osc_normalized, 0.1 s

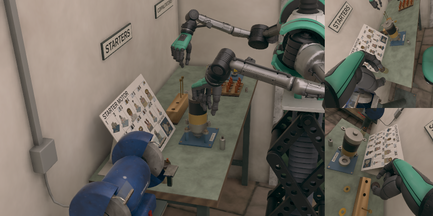R 518 -200 272, -1 1 -100, 29 96 0, 13, tips 15 26 124, 16 63 124, 6 44 74, -10 40 66, -22 39 60. L 273 370 343, 0 -1 -100, -64 77 -1, 24, tips 15 -27 124, 23 -67 125, 6 -66 125, -10 -41 66, -21 -39 60. Base. Camera 5 1592 956, 30 -85 -44, -95 -31 -5

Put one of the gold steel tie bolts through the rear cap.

[0.061, -0.117, -0.067, -0.002, 0.000, -0.053, 0.76, 0.000, 0.000, 0.000, 0.000, 0.000, 0.000, -0.006, 0.000, 0.004, 0.006, 0.000, 0.006, 0.000, 0.000, 0.000, 0.000, 0.000, 0.000, 0.000, 0.000, 0.000, 0.49, 0.000, 0.000, 0.000, 0.000, 0.000, 0.000, 0.000, 0.000, 0.000, 0.000, 0.000, 0.000, 0.000, 0.000, 0.000, 0.000, 0.000, 0.000]
